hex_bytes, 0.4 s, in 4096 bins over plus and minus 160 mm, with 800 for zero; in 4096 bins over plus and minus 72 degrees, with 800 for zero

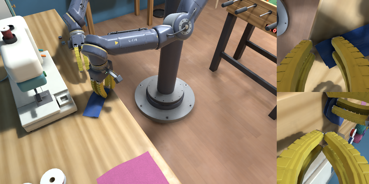R -242 626 687, 21 63 -75, 17 -78 -60, 0. L -145 675 613, 3 100 5, -52 6 -85, 35. Camera 1445, 0 75 67, 100 0 0

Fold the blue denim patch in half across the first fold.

7FD803803800800800FFF8BC71F80F7F5834AB3B18
